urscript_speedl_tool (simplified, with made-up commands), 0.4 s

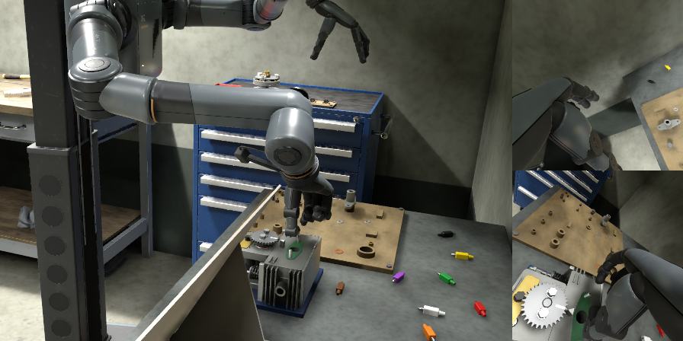R 103 423 929, 0 100 -3, 52 2 85, 20, tips 18 21 107, 26 71 109, 6 44 75, -13 40 67. L 211 160 1391, 0 100 0, -100 0 9, 96, tips 17 13 122, 29 -106 123, 6 -107 125, -18 -107 121. Base. Camera 522, 1 32 95, 100 -4 0

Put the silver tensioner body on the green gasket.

right: speedl(in_tool([0.016, 0.116, -0.043, -0.02, 0.02, 0.25]), a=5)
right: rq_move(205)
right: set_thumb([0.000, 0.003, 0.000])
right: set_index([-0.001, -0.004, -0.001])
right: set_middle([0.000, 0.000, 0.000])
right: set_ring([0.000, 0.000, 0.000])
left: speedl(in_tool([0.000, 0.000, 0.000, 0.00, 0.00, 0.00]), a=5)
left: rq_move(0)
left: set_thumb([0.000, 0.000, 0.000])
left: set_index([0.000, 0.000, 0.000])
left: set_middle([0.000, 0.000, 0.000])
left: set_ring([0.000, 0.000, 0.000])
set_base([0.000, 0.000, 0.000])
